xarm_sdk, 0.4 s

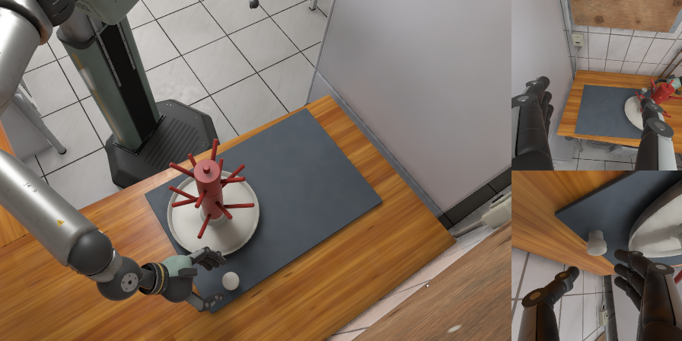R 638 -539 970, 56 41 -72, -60 80 0, 51, tips 0 -35 145, 23 33 147, 0 33 146, -23 33 146. L 526 -16 1313, 79 -44 -42, -49 -87 -1, 126, tips 0 76 145, 23 -74 147, 0 -74 147, -23 -74 147. Base. Camera 757 -650 1846, -16 40 -90, 89 45 4
right.set_servo_cartesian([638.3, -539.2, 969.7, -179.7, 44.0, -143.1])
right.set_gripper_position(342)
right.move_thumb(0.0, -35.2, 145.0)
right.move_index(23.0, 33.1, 146.5)
right.move_middle(0.0, 33.3, 146.5)
right.move_ring(-23.0, 33.4, 146.2)
left.set_servo_cartesian([526.1, -15.8, 1313.1, -178.1, -65.1, -31.0])
left.set_gripper_position(850)
left.move_thumb(0.0, 75.7, 144.9)
left.move_index(23.0, -74.1, 146.5)
left.move_middle(0.0, -74.1, 146.5)
left.move_ring(-23.0, -74.1, 146.5)
base.move(0.0, 0.0, 0.0)

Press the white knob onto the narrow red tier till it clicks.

right.set_servo_cartesian([650.6, -530.4, 946.4, -179.8, 44.0, -143.1])
right.set_gripper_position(308)
right.move_thumb(0.0, -31.2, 145.0)
right.move_index(23.0, 29.1, 146.5)
right.move_middle(0.0, 29.2, 146.5)
right.move_ring(-23.0, 29.4, 146.2)
left.set_servo_cartesian([526.2, -15.8, 1313.1, -178.0, -65.1, -31.0])
base.move(0.1, 0.0, 0.0)
